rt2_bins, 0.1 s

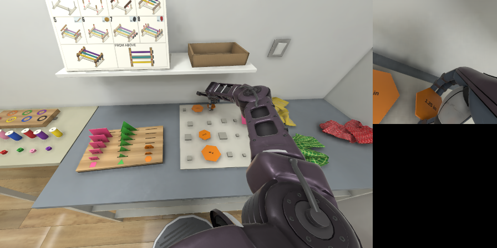R 610 -484 47, 1 -1 -100, 61 -79 2, 48, tips 13 8 105, 20 69 106, 5 68 105, -8 35 50, -18 34 45. Base. Head -28 47. Camera 122 -41 557, 60 -32 -73, -47 -88 0

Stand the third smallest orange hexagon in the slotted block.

0 128 128 129 128 128 128 149 128 128 128 128 128 128 128 128 128 128 128 128 128 128 128 128 128 128 128 128
